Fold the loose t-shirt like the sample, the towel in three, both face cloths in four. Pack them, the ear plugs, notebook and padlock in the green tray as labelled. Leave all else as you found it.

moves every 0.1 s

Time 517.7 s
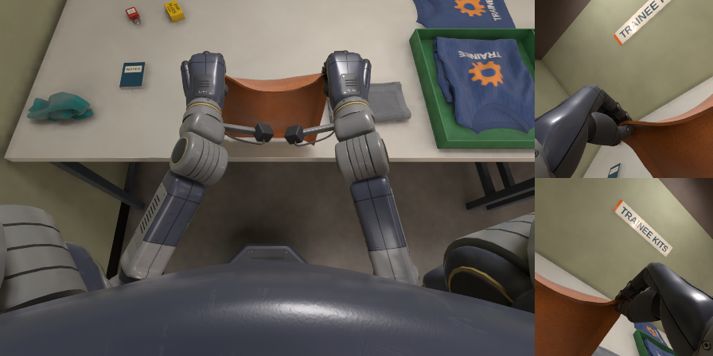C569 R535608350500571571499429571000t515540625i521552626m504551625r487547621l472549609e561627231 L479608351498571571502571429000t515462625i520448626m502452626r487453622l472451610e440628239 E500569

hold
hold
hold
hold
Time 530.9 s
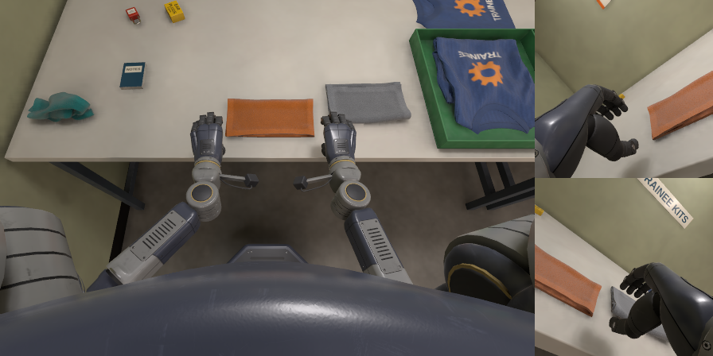C569 R543657343500579561501439579050t515515624i521579625m504579625r487580622l472582610e563621217 L470657344497579562505562422050t515485624i521421625m504420625r487421622l472418609e423622232 E500569

R500500499
hold
hold
R492495496501496501500t500499500m500501500 L498497498500503500500
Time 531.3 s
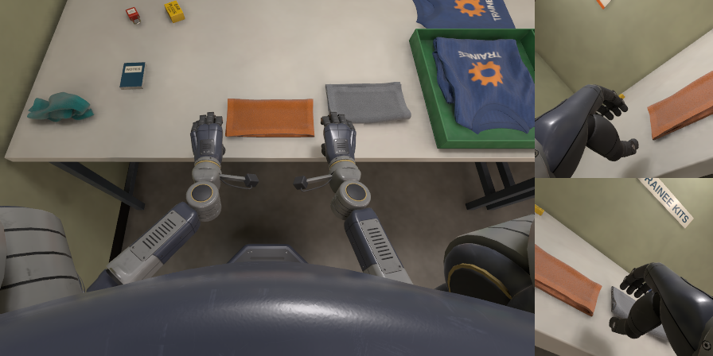C569 R543657343500579561500439579050t515514624i521579625m504579625r487580622l472582610e563621217 L470657344497579562504562421050t515485624i521421625m504420625r487421622l472418609e423622232 E500569

R483490492502492502500t500497500i500502500m500503500r500502500l500502500 L495493497500507500500
R475486490502488503500 L491490496500511500500
R468485489502485504500t500497500i500504500m500503500r500504500l501503500 L490489495500514500500e476486491
R467485491502484504500 L490488496500516500500
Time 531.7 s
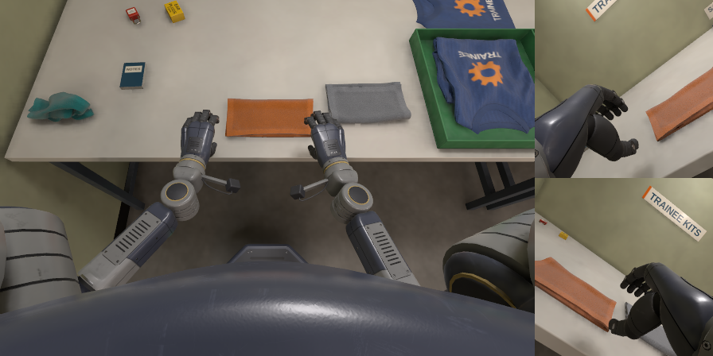C569 R530651339484577562488436576056t515511624i521583625m504583625r487583622l472585610e568620215 L467653342508579561490561422050t515485624i521421625m504420625r487421622l472418609e416617229 E500569

R470487494502483505500t500497500i500503500m500503500r500503500l500503500 L490488497500516500500
R474489496503483505500 L490489498500516500500
R478492498503483504500t500496500i500503500m500503500r500503500l500503500 L490490498500516500500
R483495499502483505500 L490491498501516500500
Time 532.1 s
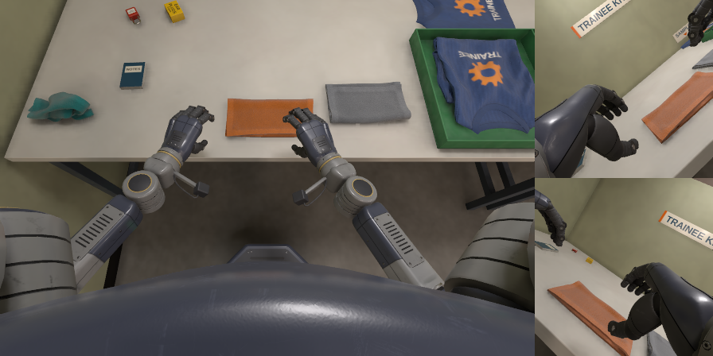C569 R518647338463573558473432568063t515508624i521586625m504586625r487586622l472589609e579620222 L463648341522579557471561427050t515485624i521421625m504420625r487421622l472418609e405610228 E500569

R488497499501484504500t500497500i500503500m500503500r500503500l500502499 L491492499500515500500
R494500500499487500500t500497500i500503500m500503500r500503500l500502499 L492494500499512500500
R497502502497491496500i500502500m500502500 L494495500500510500500
R498501505497493494500 L495496501500508500500
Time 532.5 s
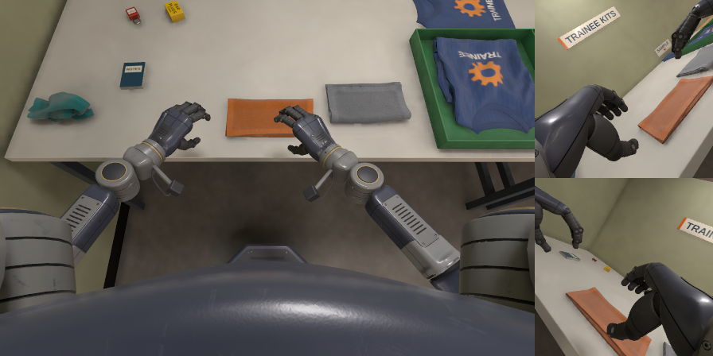C569 R515647338455575548460435564069t515505624i521589625m504589625r487589622l473587610e592617233 L460646341532579552458561433050t515485624i521421625m504420625r487421622l472418609e402607228 E500569

R497497505499495496500 L497497501499505500500
Re505497511
R499498499
Re489507490 L500499497501500500500
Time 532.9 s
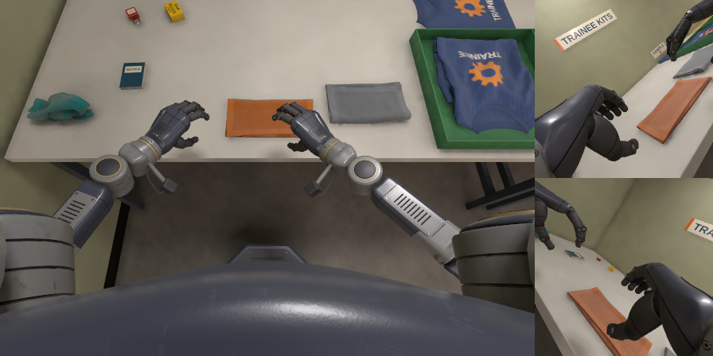C569 R515647339455576546457436563069t515505624i521589625m504589625r487590622l473587610e600614241 L460646342534580550456560434050t515485624i521421625m504420625r487421622l472418609e400607230 E500569

Re484510487
Re481510487
Re480510487
Re478510486
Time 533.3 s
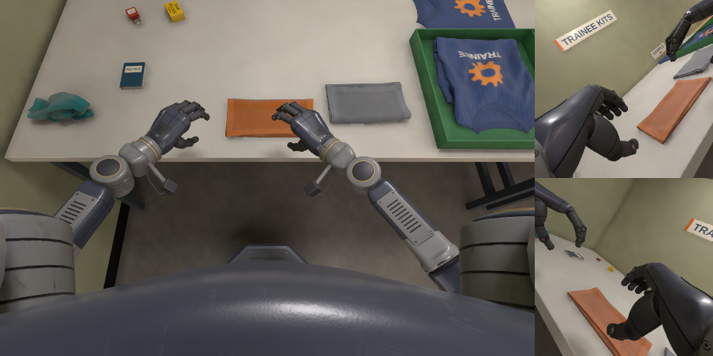C569 R515646340455576547457436563069t515505624i521589625m504589625r487590622l473587610e592618236 L460646342534580550456561434050t515485624i521421625m504420625r487421622l472418609e401607229 E500569

R499500501500498499500t500498500i500502500m500502500r500502500l499505498e478509490 L499499499500501500500
R498502509498494495500e478511506 L497497501499506501500
R498505517496490491500t500497500i500503500m500504500r500503500l499507498 L494496503499510501500
R497506518496491492500e462517518 L494496504499510501500
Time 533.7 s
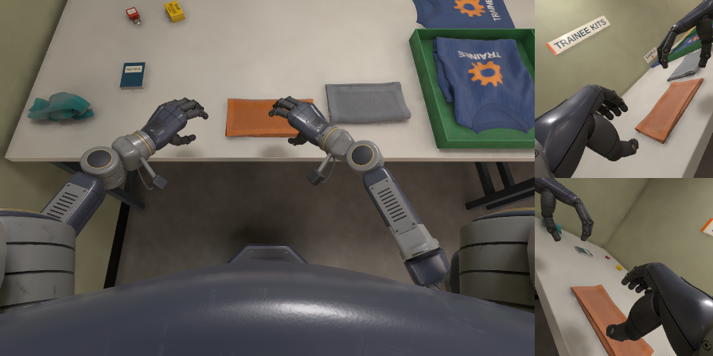C569 R514648345457582539445442560074t515502624i521591625m504592625r487592622l473591609e581624238 L458644343538580546449559438050t515485624i521421625m504420625r487421622l472418609e399606233 E500569

R499505515497493494500e450515513 L495497503499508501500
R500506511497494494500e434512511 L496497501500506501500
R499506509496494494500t500498500i500502500m500502500r500502500l500503499e415506517 L496496501500506500500
R498507513496493494500 L495497502499507500500
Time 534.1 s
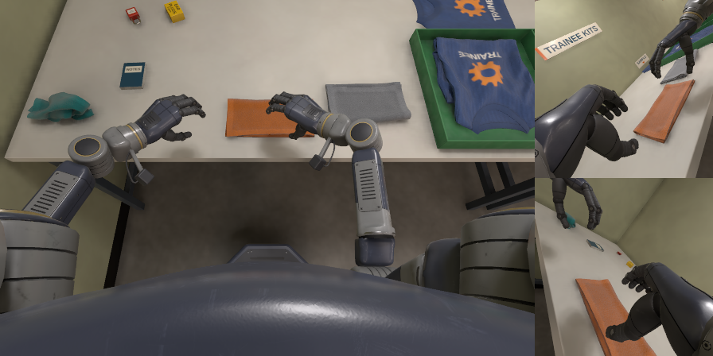C569 R513652350461587531435451558078t514501624i521593625m504594625r487594622l472594607e552629244 L456643344542581541442558443050t515485624i521421625m504420625r487421622l472418609e396605237 E500569

R497506520496491492500i500502500 L495497504499509501500
R496507523496489491500t501497500i500503500m500502500r500503500l500503499 L494497506499511501500
R498508522495488490500m500502500l500502499 L493497506499512501500
R498509519495488489500t500496500i500504500m500503500r501504500l500503499 L494495505499511502500
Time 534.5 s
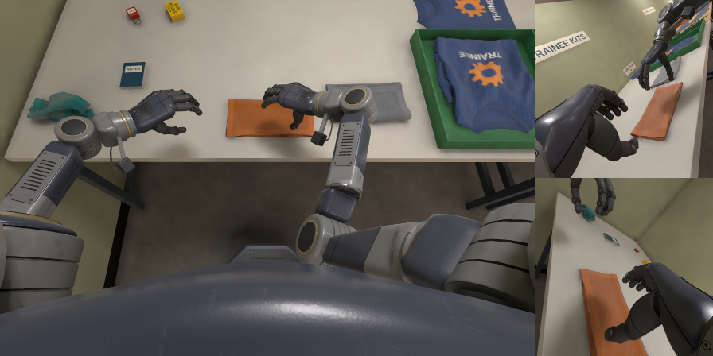C569 R512656359470594518420465548084t515497624i521596625m504596625r487597622l473596606e530622265 L454642346546583532432556453050t515485624i521421625m504420625r487421622l472418609e394603244 E500569

R497508515496487489500 L494494504497507504500
R496508511497486490500t500497500i500503500m500504500r500503500l500503498 L493495504496502506500
R495509510498486491500l500502499 L492496504496499507500e492489511
R494509510498486491500t500497500i500503500m500504500r500503500l500503499 L493496504496499507500e494491509
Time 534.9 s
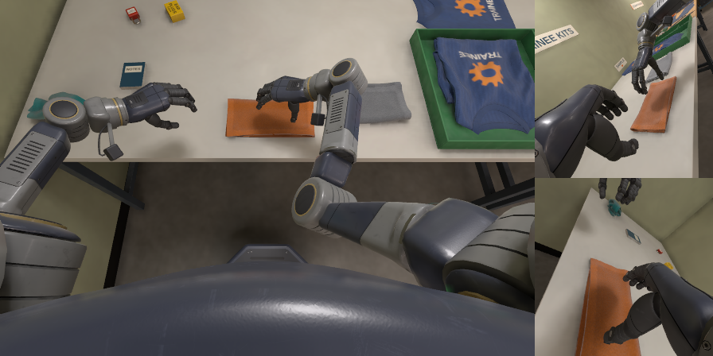C569 R510660364481598508407480531092t515494624i522600625m504600625r487600622l472600605e529616280 L450641348540588526426547452050t515485624i521421625m504420625r487421622l472418609e389597251 E500569

R494509509498486491500m500502500 L493496505495499507500e493489511
R494510508498486490500t500497500i499503500m500503500r500503500l500502499 L493496505495498507500e492487512
R493510506498485490500 L493496505496498507500e493487511
R494509504499486492500t500498500i500501500m500502500r500502500l500503499 L494496504496498507500e495489510
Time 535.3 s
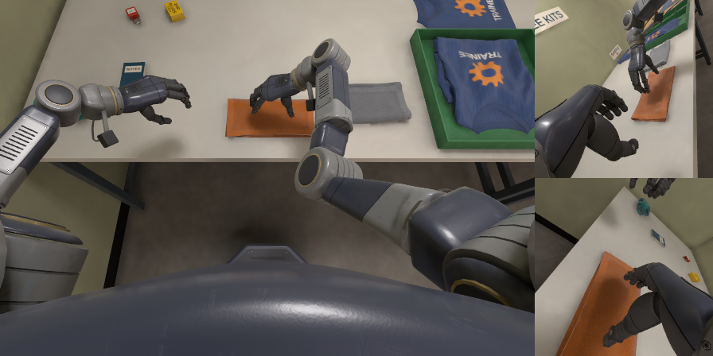C569 R508665368495600502401495509096t515490624i521604625m504603625r488603622l472602604e530609292 L446640350530593520423536447050t515485624i521421625m504420625r487421622l472418609e386592255 E500569

R496507502499490494500 L495497503497499505500e497493509
R497504500499494496500 L497497502498499503500e499497506
R499501500500497498500
hold
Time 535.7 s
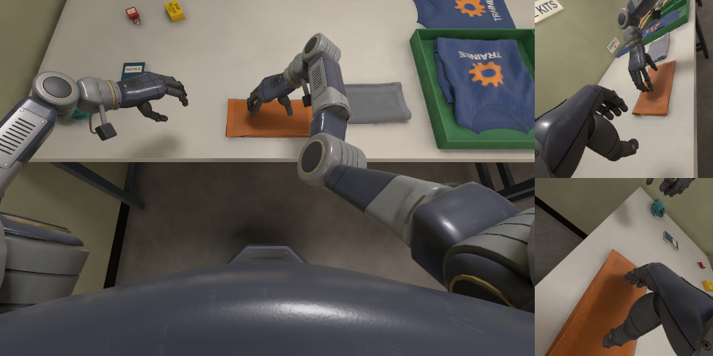C569 R507667368500600500400500501096t515490623i521604625m504604625r488604622l473602604e531605296 L444639351526595518422531445050t515485624i521421625m504420625r487421622l472418609e385590257 E500569

hold
hold
hold
L501500499
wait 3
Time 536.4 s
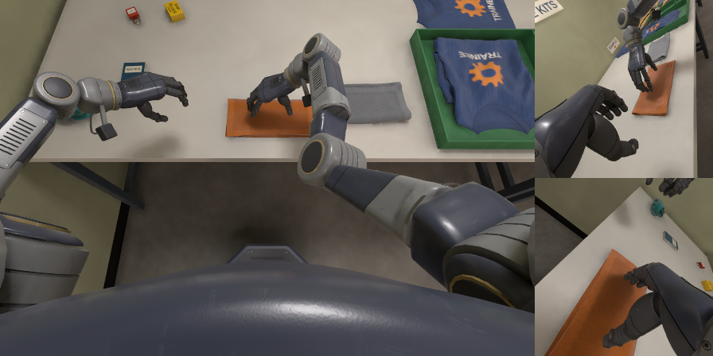C569 R507667368500600500400500501096t515490623i521604625m504604625r488604622l473602604e531605296 L444639351526595518422531445050t515485624i521421625m504420625r487421622l472418609e385590257 E500569

R501501499 L502499499
R501503499
R501504499
R501505498
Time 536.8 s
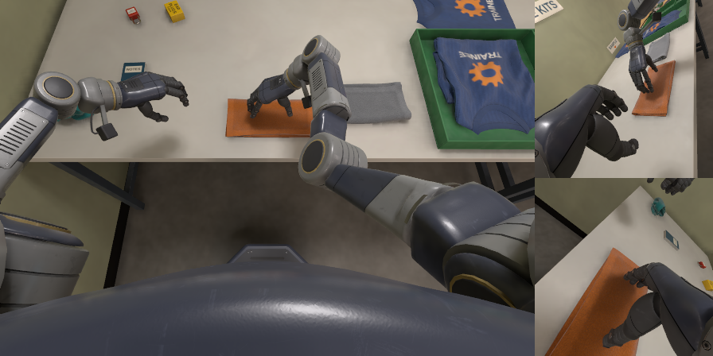C569 R507669368500600500400500501096t515490623i521604625m504604625r488604622l473602604e532605297 L444639351526595518422531445050t515485624i521421625m504420625r487421622l472418609e385590257 E500569

R501505498
R501505499
R501505499
R501505499
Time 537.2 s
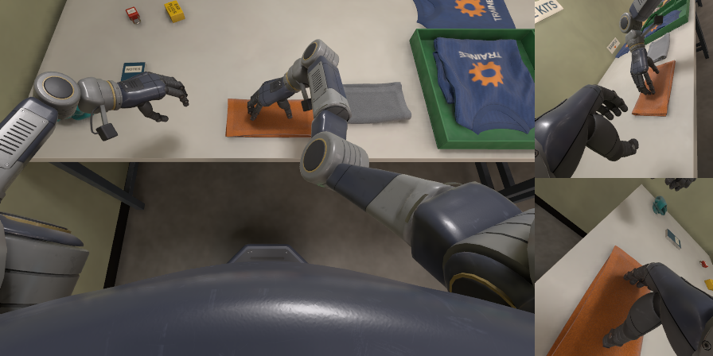C569 R507672368500600500400500501096t515490623i521604625m504604625r488604622l473602604e533605297 L444639351526595518422531445050t515485624i521421625m504420625r487421622l472418609e385590258 E500569

R501505498
R501504499
R501505499
R501504499
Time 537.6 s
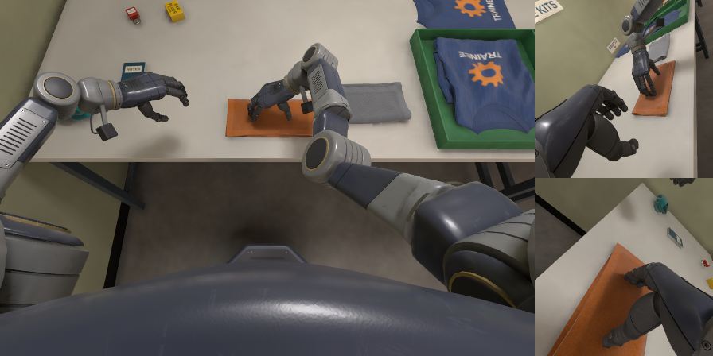C569 R507674368500600500400500501096t515490623i521604625m504604625r488604622l473602604e533605298 L444639351526595518422531445050t515485624i521421625m504420625r487421622l472418609e385590258 E500569

R501504498
R501503498
R501502498
Rm501501500
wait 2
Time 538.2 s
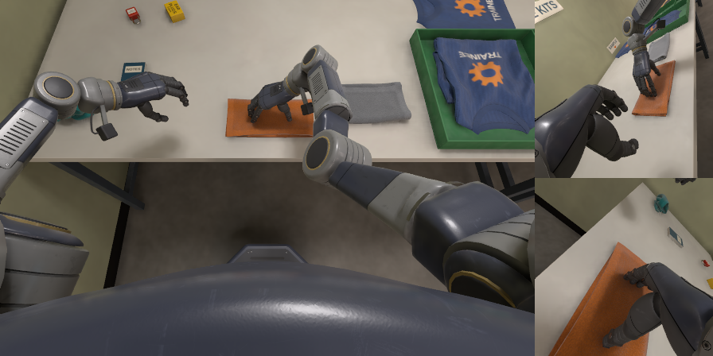C569 R507675368500600501400500501096t515490623i521604625m504604625r488604622l473602604e534605298 L444639351526595518422531445050t515485624i521421625m504420625r487421622l472418609e385590258 E500569

R501501498499501500500t501500500
R501502498499504500500i499500500
R501502497500508500500
R501502496500512500500
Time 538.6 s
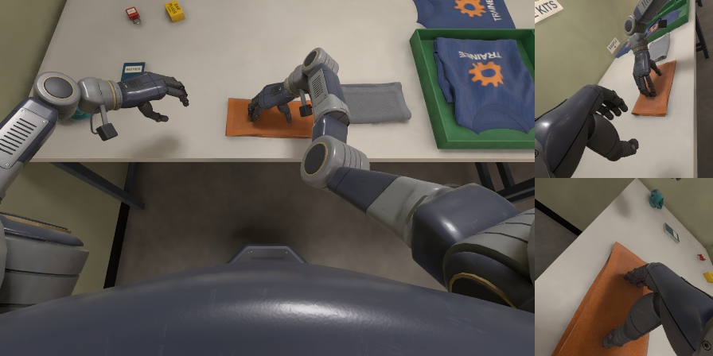C569 R507675368499600500400499510096t515489623i521604625m505605625r488604622l473602604e533607296 L444639351526595518422531445050t515485624i521421625m504420625r487421622l472418609e385590258 E500569

R501502496499514499500m499500501
R501502496499514499500
R501502497500514499500t501501500
R501503497500514499500t501502500m499499500
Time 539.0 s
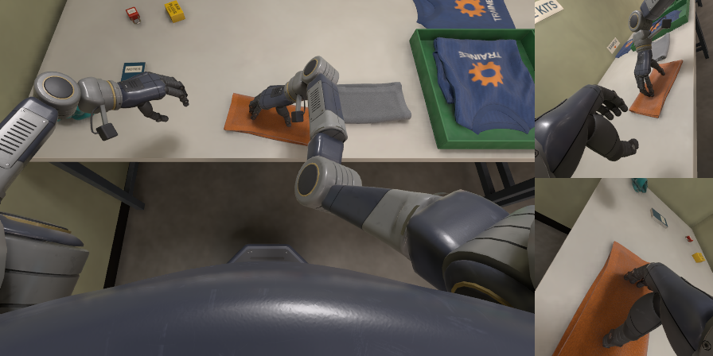C569 R507675367500600500405500530096t515490623i521604625m505606625r488604622l473602604e530612289 L444639351526595518422531446050t515485624i521421625m504420625r487421622l472418609e385590258 E500569

R501503496500514500500t501503500
R501503496499514500500t501503501m499498500
R501502496499514499500
R501502497499514499500
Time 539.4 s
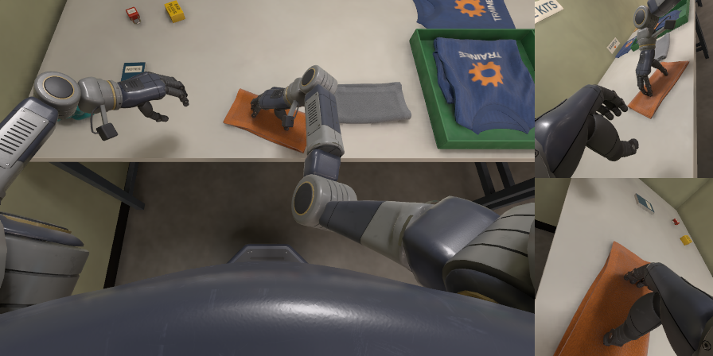C569 R506675367499600500413499549096t515492624i521604625m504605625r488604622l473602604e529615282 L444639351526595518422531445050t515485624i521421625m504420625r487421622l472418609e385590258 E500569

R502503496499514499500t502502500m499498501
R502503496500515499500i501500500
R501503496500515499500t502501500m499497501
R501503496499514499500
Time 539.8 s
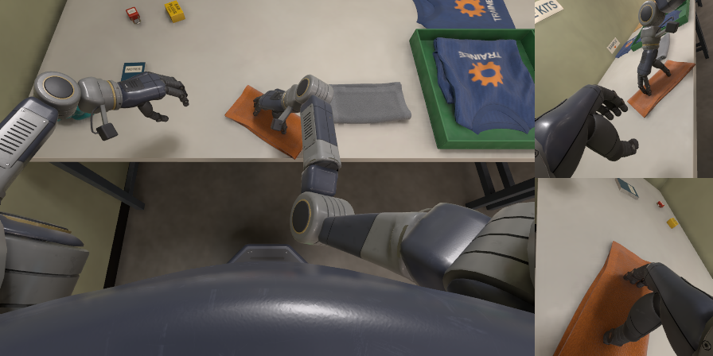C569 R506675366500600500425499566096t516493624i521603625m504605625r488604622l473602604e528618275 L444639351526595518422531446050t515485624i521421625m504420625r487421622l472418609e385590258 E500569

R502503496499514499500
R502503497499514499500
R501503496499514500500
R501503496499514500500i499502499m500497500
